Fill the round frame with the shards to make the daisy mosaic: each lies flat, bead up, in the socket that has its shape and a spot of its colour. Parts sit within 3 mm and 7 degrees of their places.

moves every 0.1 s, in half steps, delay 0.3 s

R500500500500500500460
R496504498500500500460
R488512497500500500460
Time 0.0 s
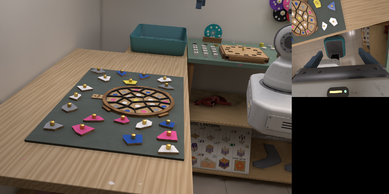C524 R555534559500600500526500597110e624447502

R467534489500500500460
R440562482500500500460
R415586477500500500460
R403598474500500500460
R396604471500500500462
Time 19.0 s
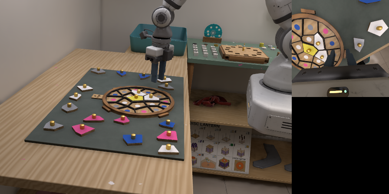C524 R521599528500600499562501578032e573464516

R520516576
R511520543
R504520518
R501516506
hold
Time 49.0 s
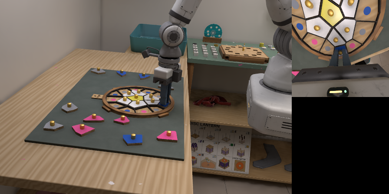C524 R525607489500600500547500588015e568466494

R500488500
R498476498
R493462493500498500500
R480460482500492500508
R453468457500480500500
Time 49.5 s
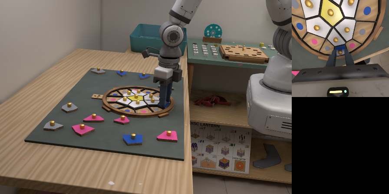C524 R525605489500600500547500588024e570465494

R428484431500470500500
R406494411500462500500
R398500404500458500500
R402504406500458500500
R413508417500462500500
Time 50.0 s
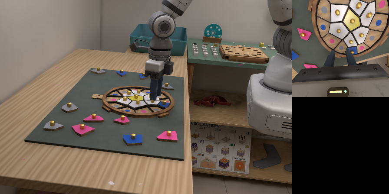C524 R511599476500600500529500596032e568467488

R440514442498474500500
R464520467498486502500
R487520487
R496516496
R500508500500500500500
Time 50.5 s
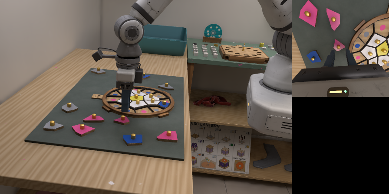C524 R492602459500600500502500600032e557479479

R502504502
hold
hold
R500510502
R500522502
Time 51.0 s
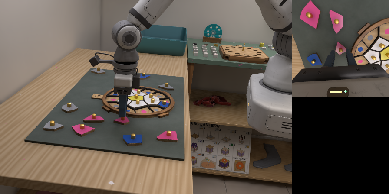C524 R492604458500600500501500600032e556480478

R500526502
R500520500500500500468
hold
hold
R500500500
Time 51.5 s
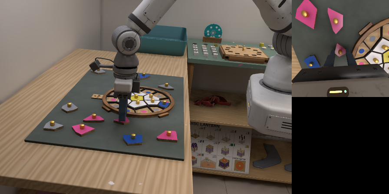C524 R492608458500600500501500600032e554483478

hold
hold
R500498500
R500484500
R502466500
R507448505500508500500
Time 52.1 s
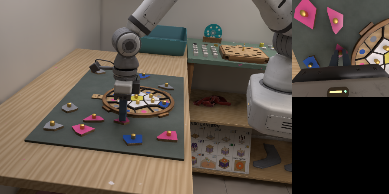C524 R492609458500600500501500600011e553483477

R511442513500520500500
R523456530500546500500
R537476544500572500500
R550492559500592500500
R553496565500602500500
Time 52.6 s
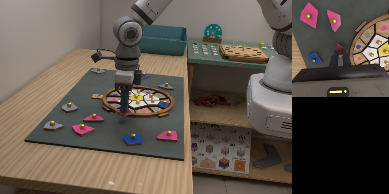C524 R493599460500600500511500599012e560476480

R557498566500606500500
R555500567500606500500
R557500568500606500500
R555500569500606500500
R557500566500608500500
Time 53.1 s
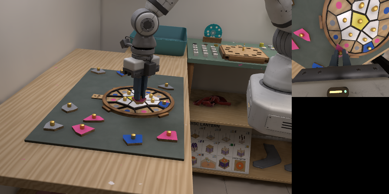C524 R506597475500600500581500558011e567467489

R555500565500606498500
R553504563500600500500
R546512556500588500500
R532524539500560500500
R516532520500534500500
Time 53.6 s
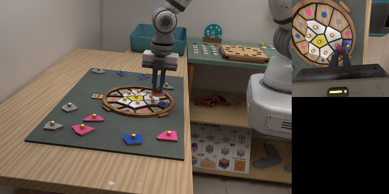C524 R521597492500600500595500469011e575462497

R507532507502514500500
R502526502
R500514500500500500500
hold
hold
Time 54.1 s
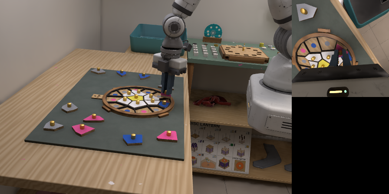C524 R526603499500600500576500435011e572464500

hold
R500504500500500498500
R500510500
R500514500
R500514500500500500513
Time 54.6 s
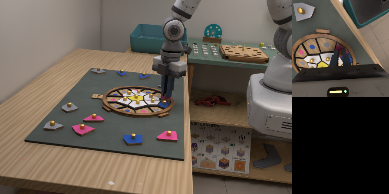C524 R527605499500600500576500435011e571464500

hold
hold
hold
hold
R500488500
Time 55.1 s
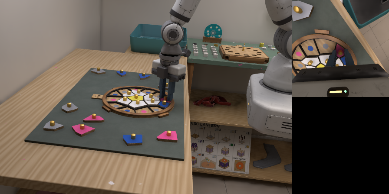C524 R526607499501600500576499435024e568466500

R500476500
R493464495
R480460484500500500508
R452468463
R426482443
R404494428
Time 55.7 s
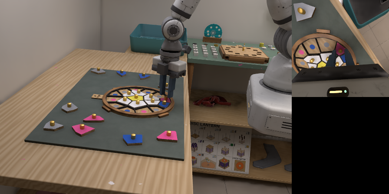C524 R525602499501600500576499435024e573463499

R393500421
R391500419
R391500419
R389500417500500502500
R391500417
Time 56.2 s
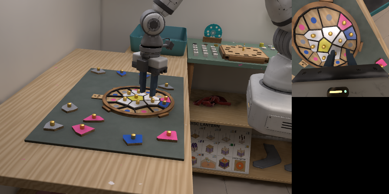C524 R504599483501600500576499435032e562471490

R398504424
R411508435
R437516454498500502500
R465520473
R487520489
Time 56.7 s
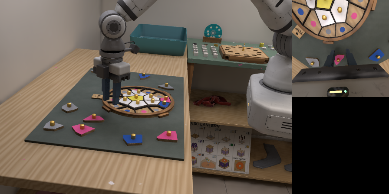C524 R477599463501600501576500435032e549488480

R496516496
R500510500
hold
hold
hold
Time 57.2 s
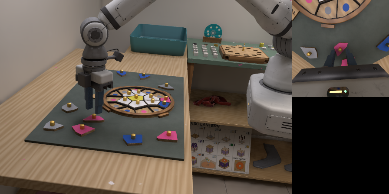C524 R470604457500600500576500435032e545494478

R500512500
R500522502
R502526502
R500520500500500500468
hold
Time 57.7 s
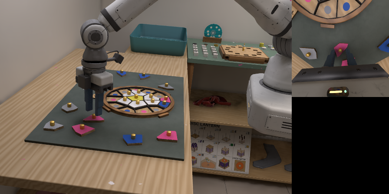C524 R470606458500600500576500435032e544495478

R500504500
hold
hold
hold
R500496500
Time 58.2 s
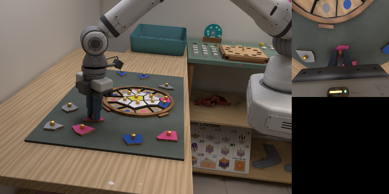C524 R470609458500600500576500435012e543496478

R500482500
R502466500
R505450506500492500500
R508444515500480500500
R516454535500454500500
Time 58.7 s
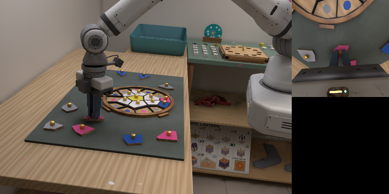C524 R470606458500600500576500435011e544494478

R524474554500426500500
R531492569502406500500
R534498577502396500500
R534500579500392498500
R537498581500390498500
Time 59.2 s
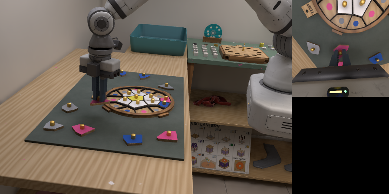C524 R475597468500600500597500478011e550485484

R536500579502390500500
R536498579502388500500
R536500579502388500500
R535500581500390498500
R536500579500390498500
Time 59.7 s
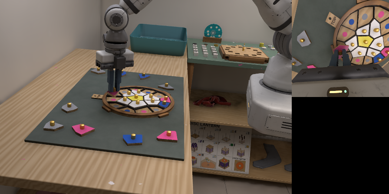C524 R484597488500600500574500567011e555478494

R536498579500390500500
R536500579502390500500
R534500579502392500500
R532506573502398500500
R529512565500408500500
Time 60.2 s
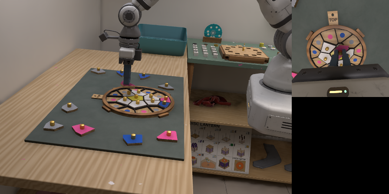C524 R493597508500600500487500599011e560473504

R521522544500436500500
R513532525500464500500
R505532510502484500500
R500524504
R500514500
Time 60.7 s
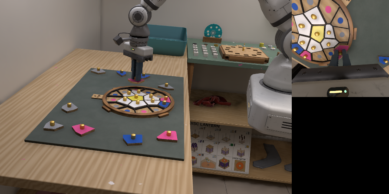C524 R499601522500600499429500570011e561473512

hold
hold
hold
R500504498
R502510498500500498500
R502514498
